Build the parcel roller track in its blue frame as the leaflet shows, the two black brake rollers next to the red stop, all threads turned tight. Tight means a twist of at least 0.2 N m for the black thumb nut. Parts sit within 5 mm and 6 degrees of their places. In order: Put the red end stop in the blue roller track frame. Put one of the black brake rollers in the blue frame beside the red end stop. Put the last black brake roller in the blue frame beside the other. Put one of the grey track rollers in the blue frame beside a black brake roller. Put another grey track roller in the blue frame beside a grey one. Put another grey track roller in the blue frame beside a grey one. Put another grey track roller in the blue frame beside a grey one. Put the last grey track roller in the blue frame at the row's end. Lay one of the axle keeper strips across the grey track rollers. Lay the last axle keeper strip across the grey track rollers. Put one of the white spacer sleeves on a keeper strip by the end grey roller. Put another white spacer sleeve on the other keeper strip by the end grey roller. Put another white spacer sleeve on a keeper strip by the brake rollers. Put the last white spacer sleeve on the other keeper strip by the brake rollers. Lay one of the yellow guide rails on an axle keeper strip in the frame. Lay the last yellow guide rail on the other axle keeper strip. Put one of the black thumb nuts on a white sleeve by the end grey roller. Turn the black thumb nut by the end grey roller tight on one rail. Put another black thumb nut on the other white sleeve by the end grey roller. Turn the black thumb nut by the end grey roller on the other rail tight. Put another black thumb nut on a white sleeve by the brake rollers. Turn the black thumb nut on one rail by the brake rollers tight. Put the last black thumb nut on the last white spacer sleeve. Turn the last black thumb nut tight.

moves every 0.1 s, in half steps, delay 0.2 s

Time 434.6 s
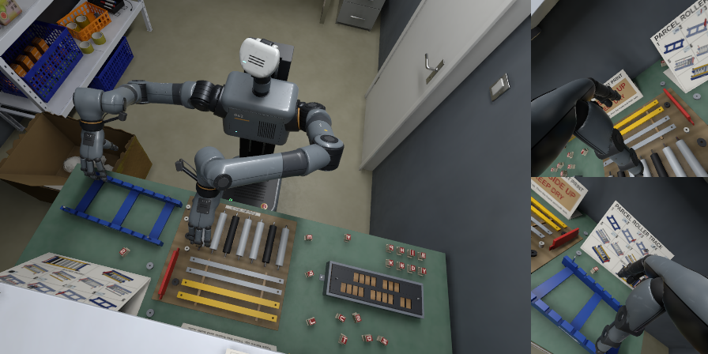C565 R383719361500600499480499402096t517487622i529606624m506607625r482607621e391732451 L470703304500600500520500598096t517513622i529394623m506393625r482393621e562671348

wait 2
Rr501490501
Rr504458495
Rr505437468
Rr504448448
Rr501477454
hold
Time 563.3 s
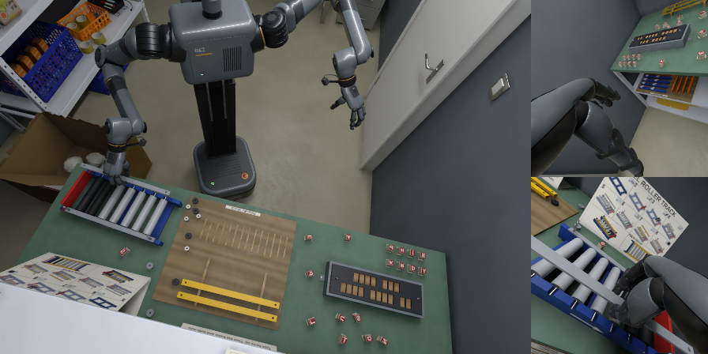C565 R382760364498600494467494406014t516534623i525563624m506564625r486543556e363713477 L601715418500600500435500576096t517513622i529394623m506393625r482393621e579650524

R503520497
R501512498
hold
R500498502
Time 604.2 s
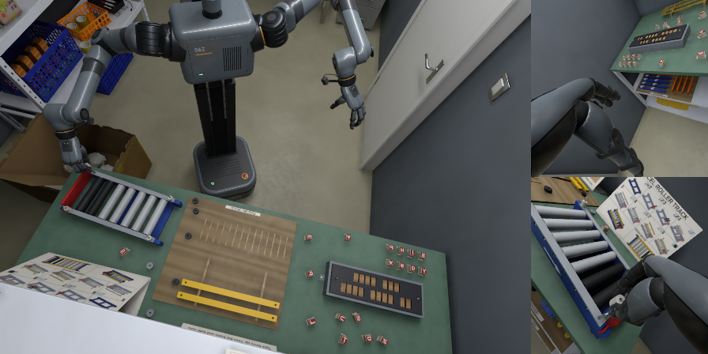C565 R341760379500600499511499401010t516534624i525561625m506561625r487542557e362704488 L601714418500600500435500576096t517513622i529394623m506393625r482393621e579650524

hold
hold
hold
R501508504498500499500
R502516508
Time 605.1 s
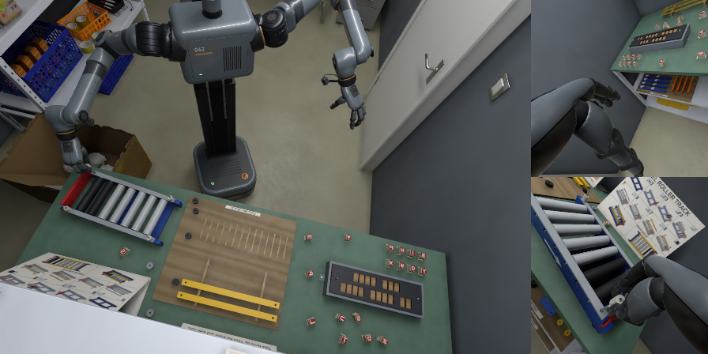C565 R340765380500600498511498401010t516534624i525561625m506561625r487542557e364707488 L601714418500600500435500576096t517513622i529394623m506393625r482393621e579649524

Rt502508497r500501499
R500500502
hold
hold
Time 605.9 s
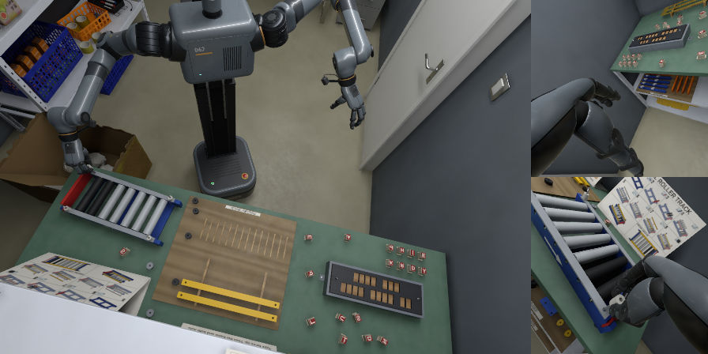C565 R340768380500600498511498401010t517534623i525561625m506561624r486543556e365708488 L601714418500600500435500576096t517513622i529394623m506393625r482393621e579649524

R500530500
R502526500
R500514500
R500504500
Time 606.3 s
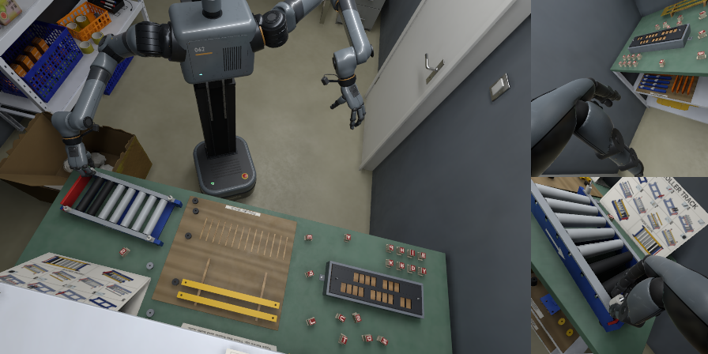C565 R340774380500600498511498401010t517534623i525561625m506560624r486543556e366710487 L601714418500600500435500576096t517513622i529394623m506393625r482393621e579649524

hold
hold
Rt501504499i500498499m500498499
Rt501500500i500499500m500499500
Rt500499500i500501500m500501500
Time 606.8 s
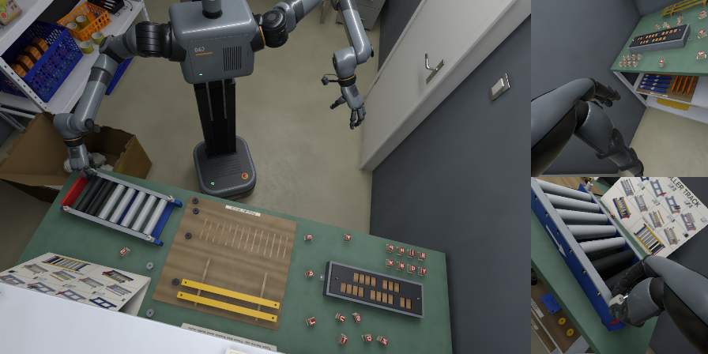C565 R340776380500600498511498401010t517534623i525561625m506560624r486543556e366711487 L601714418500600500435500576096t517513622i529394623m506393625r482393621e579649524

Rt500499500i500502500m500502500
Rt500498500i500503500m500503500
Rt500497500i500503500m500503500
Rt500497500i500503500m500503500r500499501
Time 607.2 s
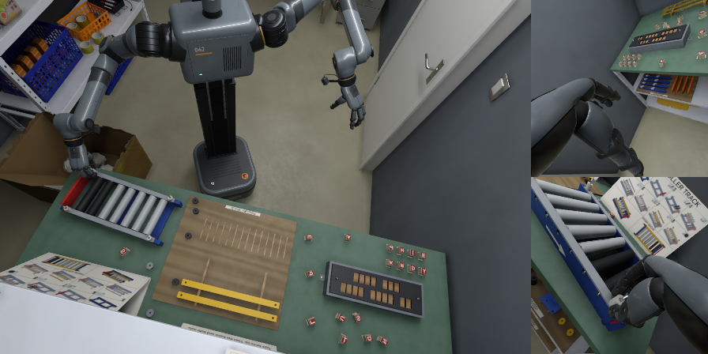C565 R340776380500600498511498401013t517532624i525562625m506562625r486543556e366711487 L601714418500600500435500576096t517513622i529394623m506393625r482393621e579649524

Rr500499505
Rt500498500r500498507
Rt500499500r500498508
R500492500r500499505
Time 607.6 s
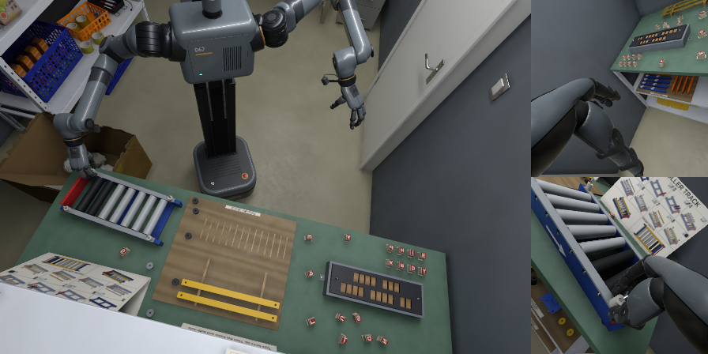C565 R340776380500600498511498401020t517529624i525566625m506565625r487542558e366711487 L601714418500600500435500576096t517513622i529394623m506393625r482393621e579649524

R500476500r500500503
R500452498500502500500r500500502
R498426492500506500500
R499422478500514500500
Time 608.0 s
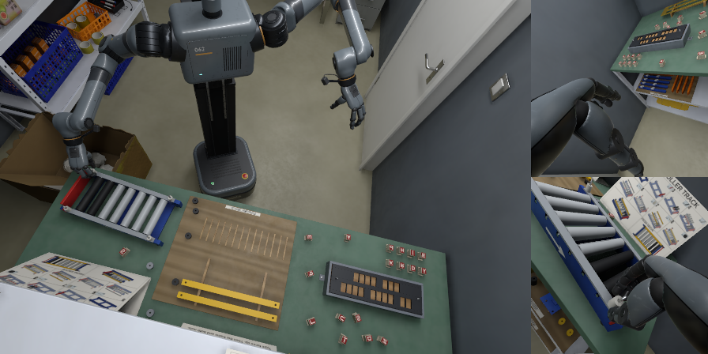C565 R340774380500600498511498401021t517528624i525566625m506566625r487540565e366710487 L601714418500600500435500576096t517513622i529394623m506393625r482393621e579649524

R499436461500526500500
R496460450500534500500
R495482446500536500500
R497498445500536500500
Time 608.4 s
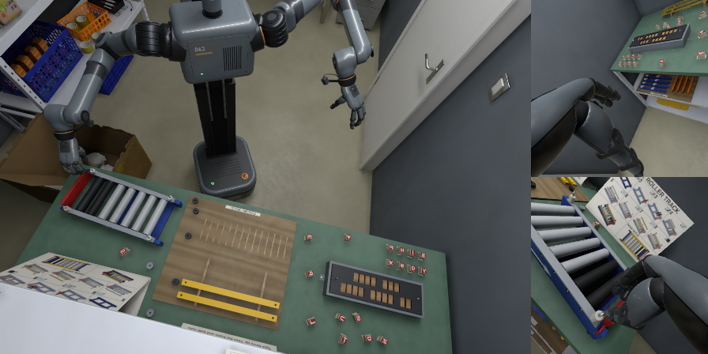C565 R339759376500600498499498400021t517528624i525566625m506566625r487540567e364708486 L601714418500600500435500576096t517513622i529394623m506393625r482393621e579649524

R497500445500536500500
R498500447500536500500
R496500448500536500500
R498500447500536500500
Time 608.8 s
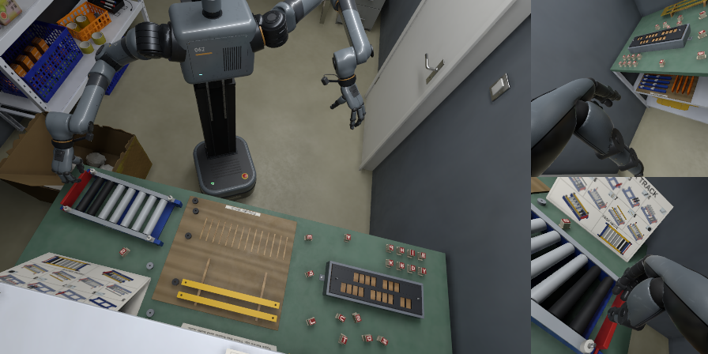C565 R338757364500600498473498404021t517528624i525566625m506566625r487540567e364714476 L601714418500600500435500576096t517513622i529394623m506393625r482393621e579649524

R498500447500538502500
R496500450500536502500
R497500451499534502500
R497506462499528502500e507510451
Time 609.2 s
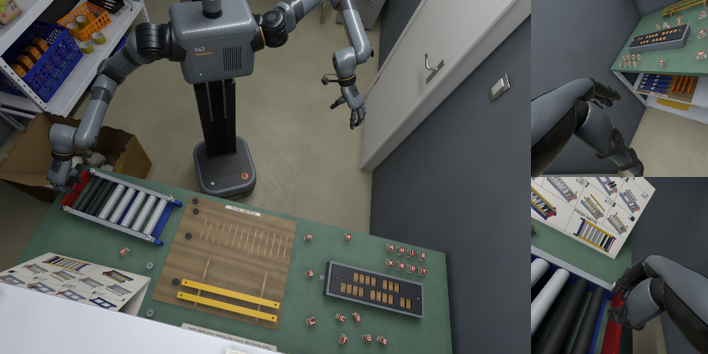C565 R337757353500600498447499415021t517528624i525566625m506566625r487540567e365721463 L601714418500600500435500576096t517513622i529394623m506393625r482393621e579649524

R500516475500518500500
R499518488500508500500
hold
R500502500
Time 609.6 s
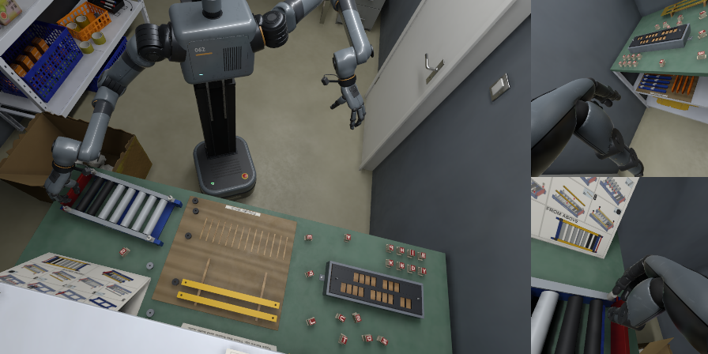C565 R337758344499600498431498428021t517528624i525566625m506566625r487540567e367723453 L601715418500600500435500576096t517513622i529394623m506393625r482393621e579649524

hold
hold
B500500502
B502500510
B505500521
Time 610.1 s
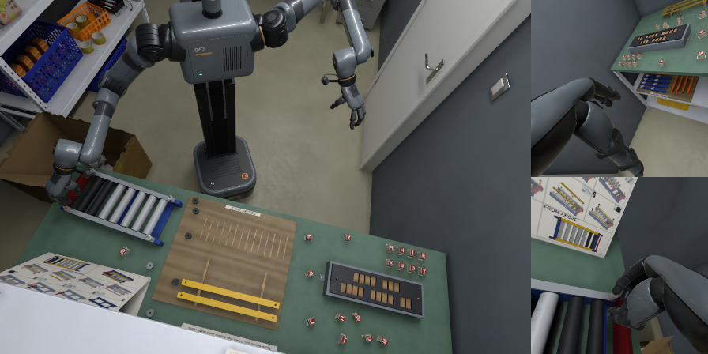C565 R336760344499600498430498428021t517528624i525566625m506566625r487540567e367724452 L601714418500600500435500576096t517513622i529394623m506393625r482393621e579649524

R503500497 B508500534
L504502499 B511500544
L504502501 B513501553
R503500497 B515501560
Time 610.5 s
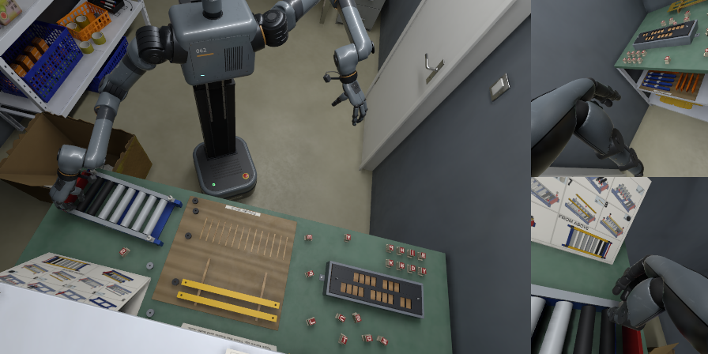C565 R344760336499600498434498425021t517528624i525566625m506566625r487540567e370724445 L605714423501600500431501572096t517513622i529394623m506393625r482393621e577649528

B517501566
B519501572
B520501578
B520502581
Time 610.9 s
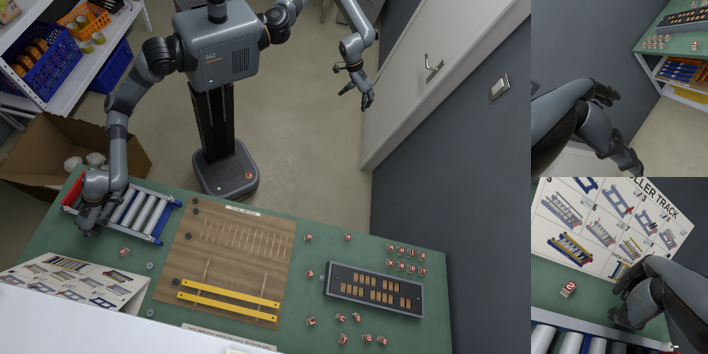C565 R374760310500600498448498415021t517528624i525566625m506566625r487540567e380724422 L616714442500600500420500559096t517513622i529394623m506393625r482393621e570649540

L502500501 B520502582
R502498501 L501500504 B520502581
B520502579
B519502575
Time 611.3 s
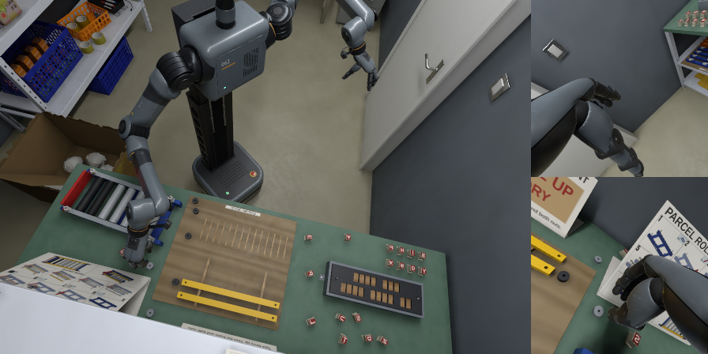C565 R421760285500600498469498405021t517528624i525566625m506566625r487540567e401724396 L625714469500600500408500539096t517513622i529394623m506393625r482393621e557649555

R498500500 B518501570
B517501563
B515501556
B512501549
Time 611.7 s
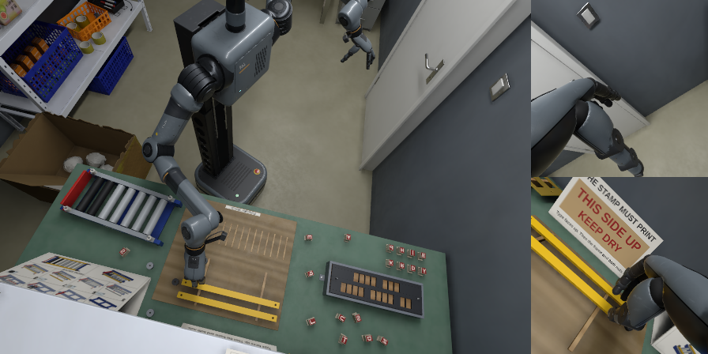C565 R471760272500600498491498400021t517528624i525566625m506566625r487540567e426724375 L628715498500600500401500517096t517513622i529394623m506393625r482393621e542649565

R496498501 L500500498 B510501539
L498498499 B507501528
R496500499 B505500517
R496502499 L499498496
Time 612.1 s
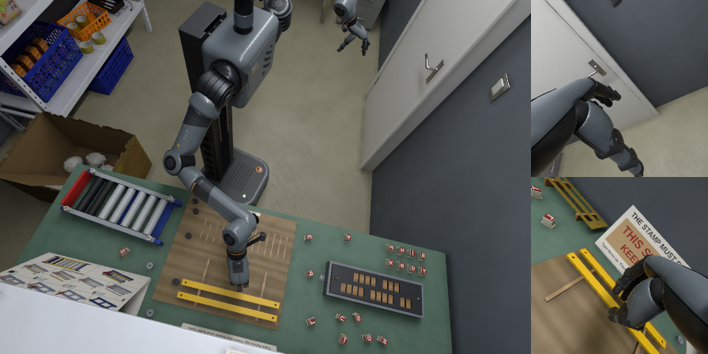C565 R505760270500600498507498400021t517528624i525566625m506566625r487540567e444724364 L626715516500600500400500502096t517513622i529394623m506393625r482393621e531649570

B508500494
R498500500 B520500480
L504502499 B534499466
R509504494 L515506492 B545498453
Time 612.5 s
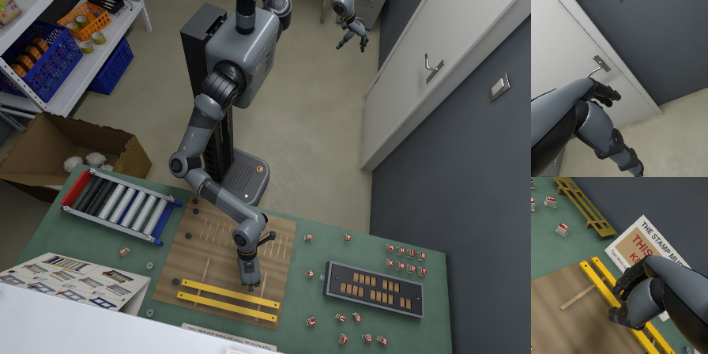C565 R511760269501600498509498400021t517528624i525566625m506566625r487540567e449724363 L626714519501600500400501500096t517513622i529394623m506393625r482393621e531649571

R506506492 L514506488 B555497445
B560497442
B561497443
B558497445
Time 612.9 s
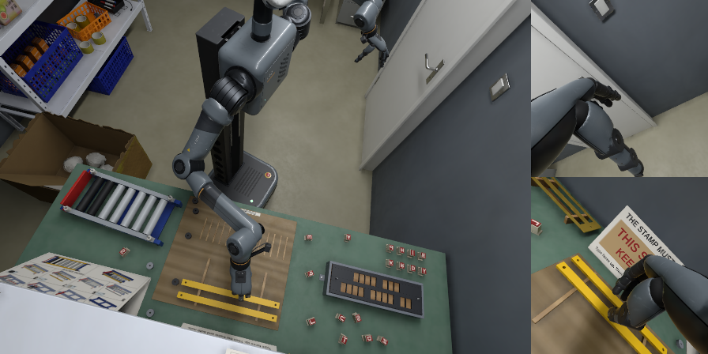C565 R503759260500600498497498400021t517528624i525566625m506566625r487540567e453724360 L649715493500600500401501512096t517513622i529394623m506393625r482393621e561649556

B552498450
B542498460
R499498502 B530499472
B516499486
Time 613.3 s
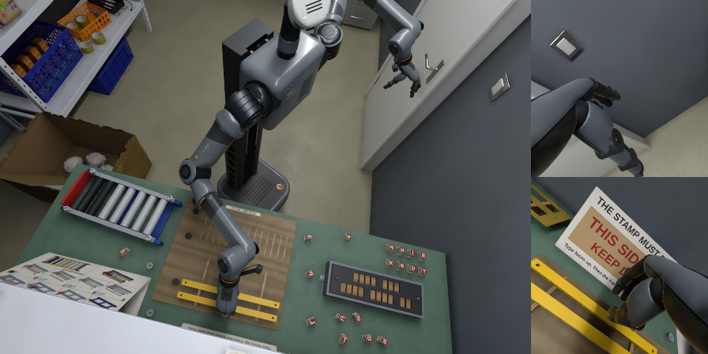C565 R491760247500600498480498402021t517528624i525566625m506566625r487540567e458724355 L673715453500600500404500528096t517513622i529394623m506393625r482393621e597649531

R497496505 L493496512
hold
hold
hold
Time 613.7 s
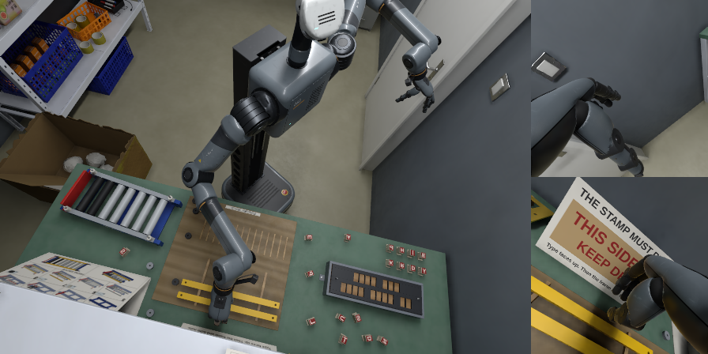C565 R487760243500600498475498403021t517528624i525566625m506566625r487540567e460724353 L681715439500600501406500533096t517513622i529394623m506393625r482393621e608649521

hold
hold
R500500500
hold
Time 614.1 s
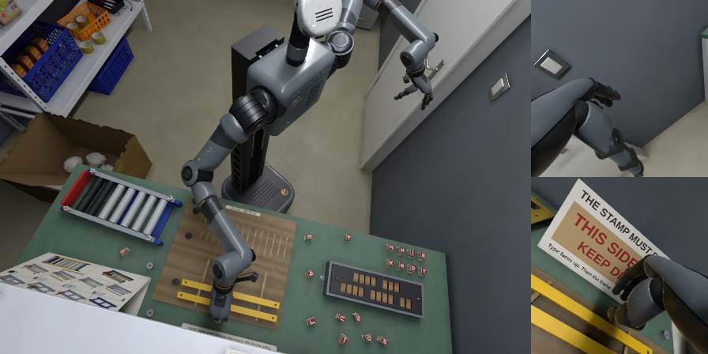C565 R488760244500600498475498403021t517528624i525566625m506566625r487540567e460724353 L680715441500600500406500533096t517513622i529394623m506393625r482393621e607649521

L499498502
L500500500
R502510500t500498500i500502500m500502500
R502522500
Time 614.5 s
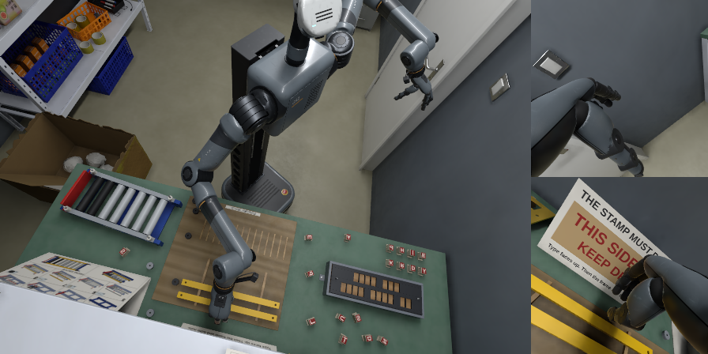C565 R487759244500600498475498403021t517528624i525566625m506566625r487540567e460724353 L680714441500600500406500533096t517513622i529394623m506393625r482393621e607649521

R500538500502500500500t500498500
R500550502
R501558504502500500500
R503560503502500500500
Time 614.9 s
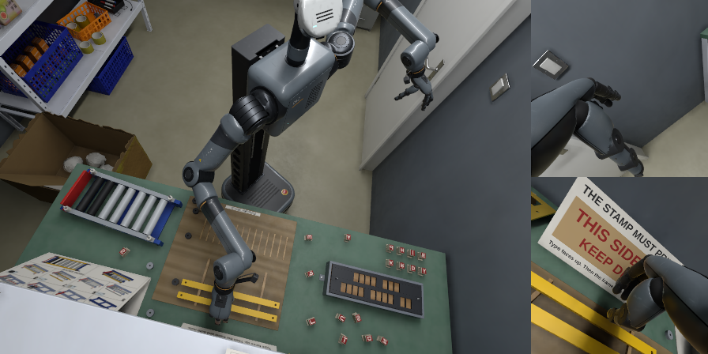C565 R488764244500600498475498403024t517527624i525568625m506567625r487540567e461725353 L680715440500600500406500533096t517513622i529394623m506393625r482393621e607649521

R502554501
R502542501502498500500
R500524500
R500510500
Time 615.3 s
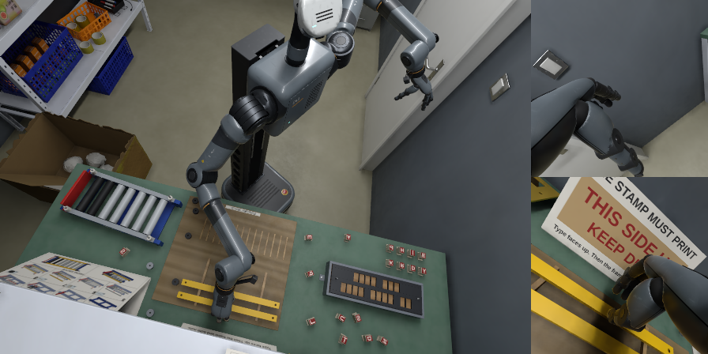C565 R488776244500600500475500403025t517526624i525568625m506567625r487540567e464728354 L680715440500600500406500533096t517513622i529394623m506393625r482393621e607649521

hold
hold
R500502500
R500512500
R500522500498500500500
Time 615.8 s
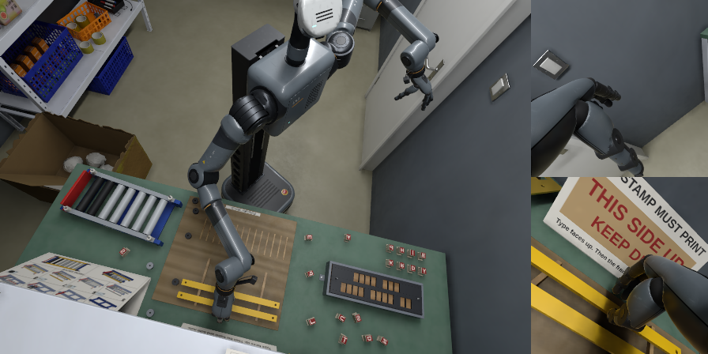C565 R488780244501600501476501403025t517526624i525568625m506567625r487540567e465728354 L680715440500600500406500533096t517513622i529394623m506393625r482393621e607649521

R500526500
R500526500
R500522500
R500516500
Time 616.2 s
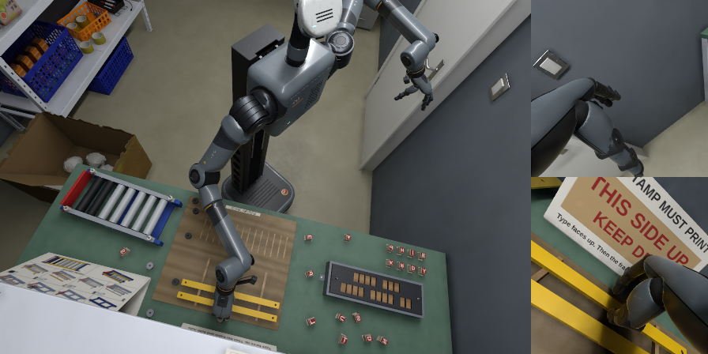C565 R488784244500600500476500403025t517526624i525568625m506567625r487540567e466729355 L680715440500600500406500533096t517513622i529394623m506393625r482393621e607649521

R500508500
hold
hold
hold
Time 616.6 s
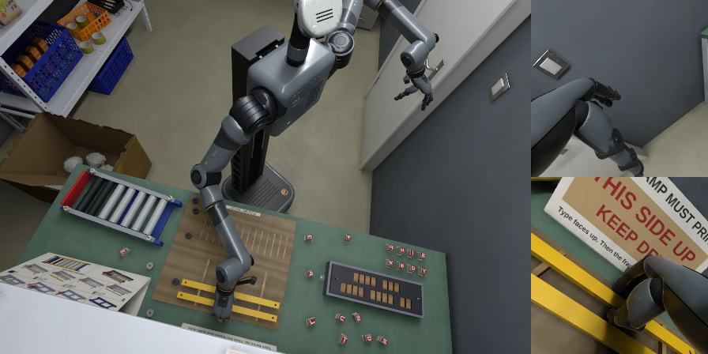C565 R488787244500600500476500403025t517526624i525568625m506567625r487540567e467730355 L680715440500600500406500533096t517513622i529394623m506393625r482393621e607649521

Rt500505500i499494500m500495500
hold
Rt500505500i499494500m500495500
Rt500502499i500498499m500499499
Rt501506498i500497498m500498498r500500499
Rt501511497i500495498m500496498r500500497
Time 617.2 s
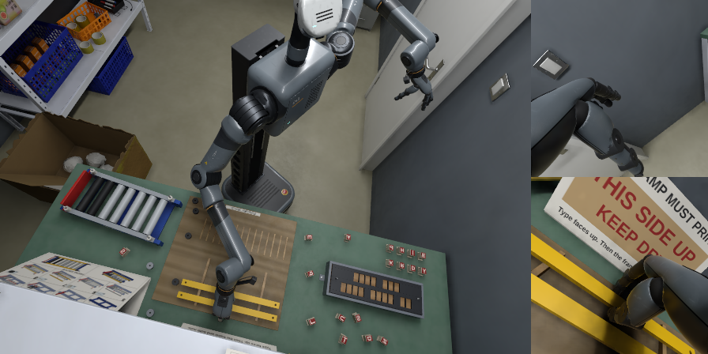C565 R488787244500600500476500403019t516528624i525564625m506564625r487540567e467730355 L680715440500600500406500533096t517513622i529394623m506393625r482393621e607649521

R500492500t501512497
R500476500r500500497
R497452503t501510498r500500497e480486501
R493426506500502500500i500494498r500500497e472480503
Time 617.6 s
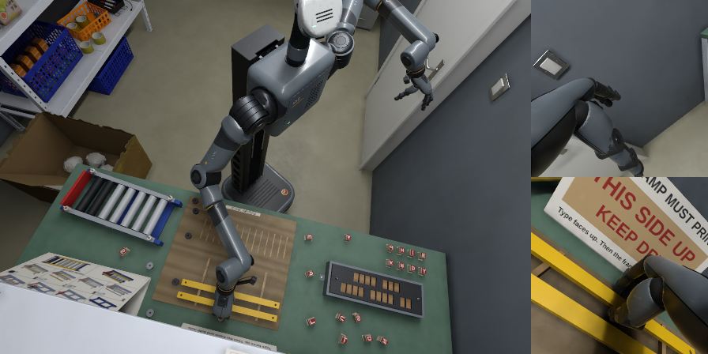C565 R488786244500600500476500403018t516530623i525564625m506564624r487540564e467730355 L680715440500600500406500533096t517513622i529394623m506393625r482393621e607649521

R481412515m500495498r500500497
R468412528
R451426543r500501497
R436446557502502500500
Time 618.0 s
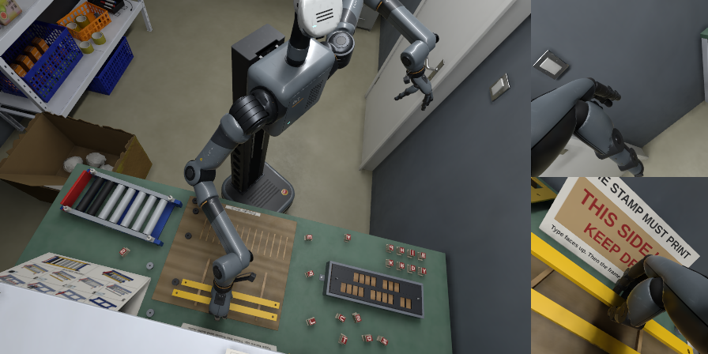C565 R485771247500600499475499403018t516530624i525564624m506564624r487540560e462726356 L680715440500600500406500533096t517513622i529394623m506393625r482393621e607649521

R425466565
R420484569502502500500i500495499r500501498
R420494569
R417498567500504500500e472476579
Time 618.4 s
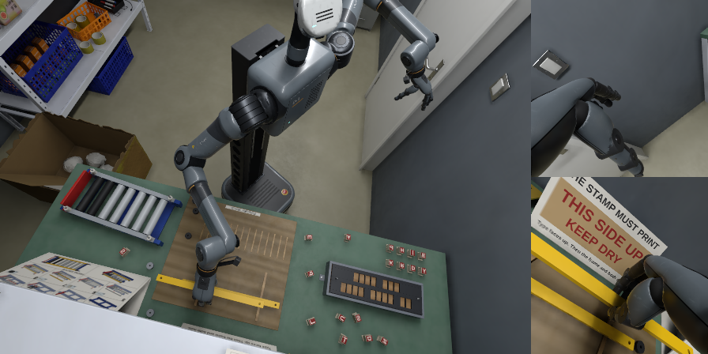C565 R472760259501600500474500403018t516529624i525563624m506564624r487541558e452722368 L680715440500600500406500533096t517513622i529394623m506393625r482393621e607649521

R417500565500504500500
R415500564
R414500562502502500500
R414500560
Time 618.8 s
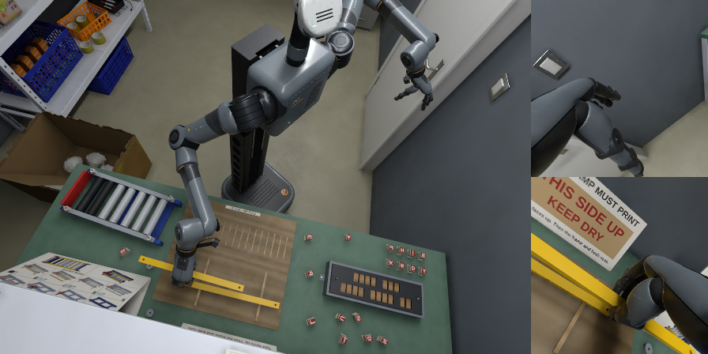C565 R454760274501600500472500404018t516530624i525564625m506564624r486542556e447718385 L680715440500600500406500533096t517513622i529394623m506393625r482393621e607649521

R413500558500502500500e508492558
R413500556500504502500e522512550
R412500554e534526537
R410500553e525520529
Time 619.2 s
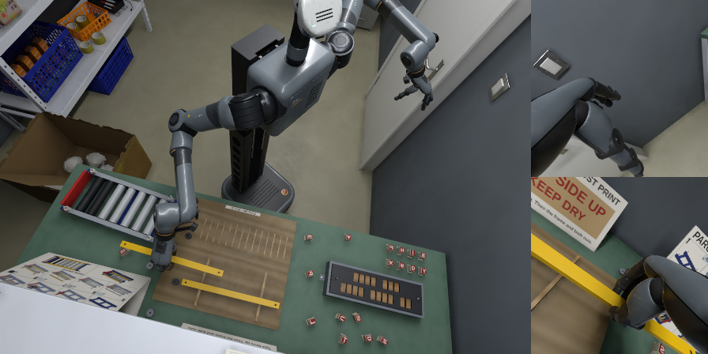C565 R435760287501600500471500404018t516530624i525564625m506564624r486542556e446713399 L680714440500600500406500533096t517513622i529394623m506393625r482393621e607649521

R407502549500502502500e517512521
R405500548e510504514
R406500547500502502500e500494508
R405500548e500500500
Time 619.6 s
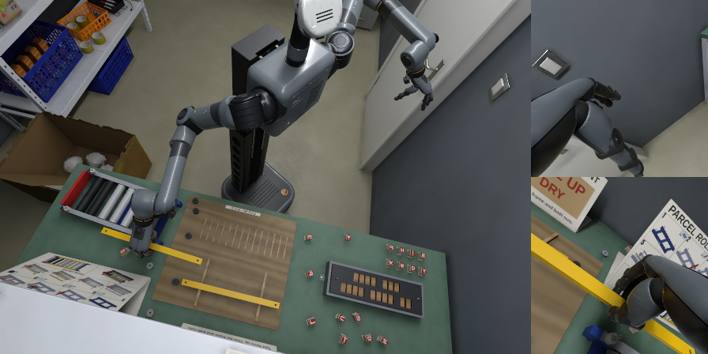C565 R416760298500600500470500405018t516530624i525564625m506564624r486542556e451717406 L680715440500600500406500533096t517513622i529394623m506393625r482393621e607649521

R406500545500502502500e495498495
R408500545500504502500
R404498544
R402498546500502502500e485492479
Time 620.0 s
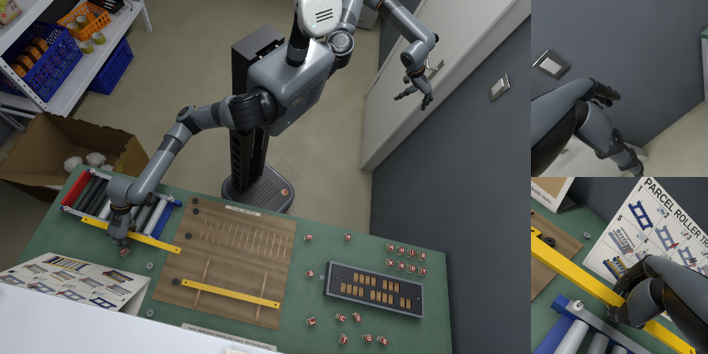C565 R396761308499600500469500405018t516530624i525564625m506564624r486542556e451717407 L680715440500600500406500533096t517513622i529394623m506393625r482393621e607649521

R407500543500502502500e487496472
R415502541502502501500e482486476
R430504533
R458514521500502502500
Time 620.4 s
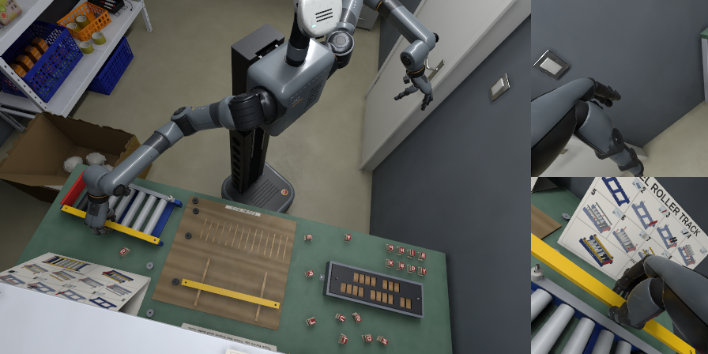C565 R375761318499600500467500406018t516530624i525564625m506564624r486542556e447714403 L680714440500600500406500533096t517513622i529394623m506393625r482393621e607649521

R480516511
R495510505
R500502500
hold
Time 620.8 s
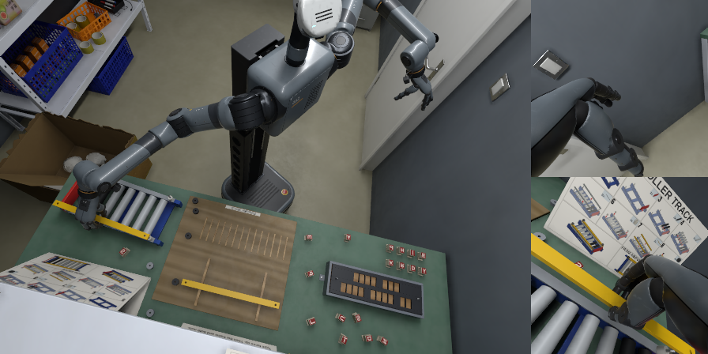C565 R367764322498600501466500406018t516530624i525564625m506564624r486542556e444712400 L679714440500600500406500533096t517513622i529394623m506393625r482393621e607649521

hold
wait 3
Rt502510497m500496499r500501500
hold
hold
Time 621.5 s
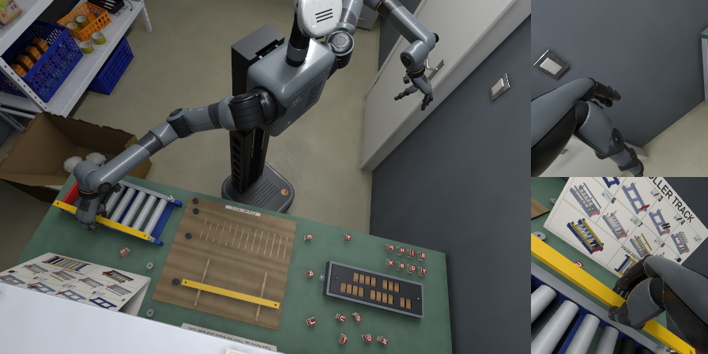C565 R367764322498600501466500406018t516530624i525564625m506564624r486542556e444712399 L680714440500600500406500533096t517513622i529394623m506393625r482393621e607649521

R504504499502498500500
R506510501
R504514501
R502516500
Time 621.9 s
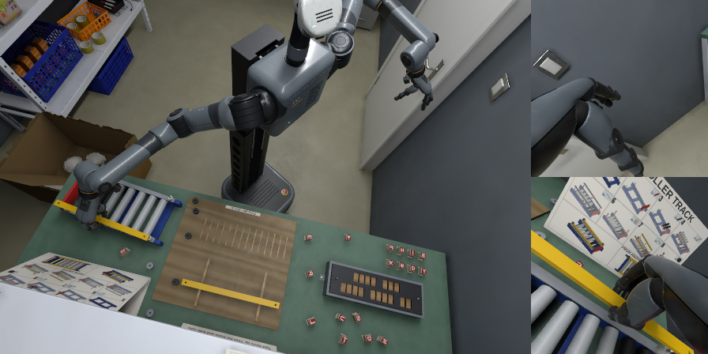C565 R367764322498600502467501406018t517530623i525564625m506564625r486543556e444712399 L680714440500600500406500533096t517513622i529394623m506393625r482393621e607649521

R500510500500500502500
hold
hold
hold
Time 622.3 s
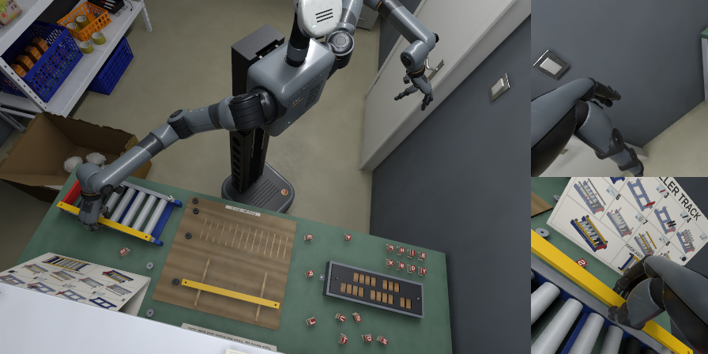C565 R368767322497600502467501406018t517530623i525564625m506564625r486543556e445713399 L680715440500600500406500533096t517513622i529394623m506393625r482393621e607649521

R500492502498498500500
R500488502496496501500
R500496502
R500508502
R502510500
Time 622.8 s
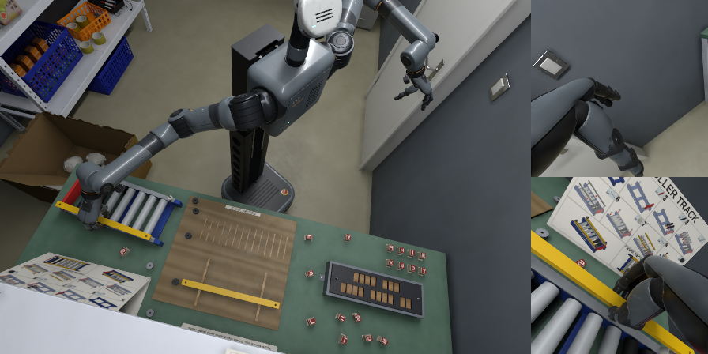C565 R368766322497600501468500405018t517530623i525564625m506564625r486543556e445713400 L680714440500600500406500533096t517513622i529394623m506393625r482393621e607649521

hold
hold
R500498500
hold
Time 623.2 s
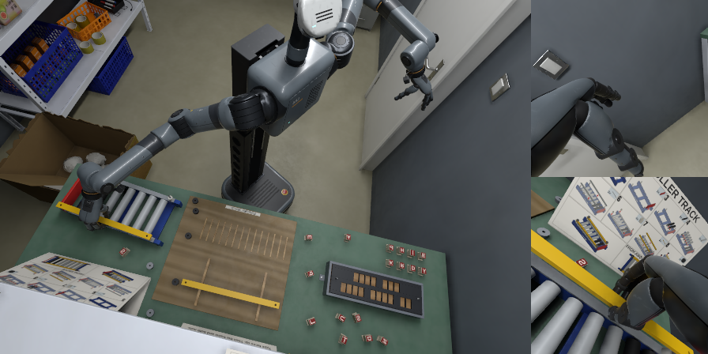C565 R368767322497600500469499405018t517530623i525564625m506564625r486543556e445713400 L680714440500600500406500533096t517513622i529394623m506393625r482393621e607649521

R498502500
R498508500
R498512499
R500512500498500499500
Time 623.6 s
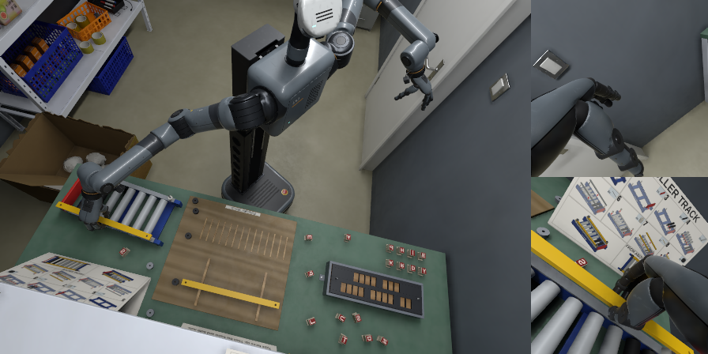C565 R368768322497600500469499405018t517530623i525564625m506564625r486543556e445713400 L680715440500600500406500533096t517513622i529394623m506393625r482393621e607649521

R500506500
R500500502500500500500
R500498500
hold
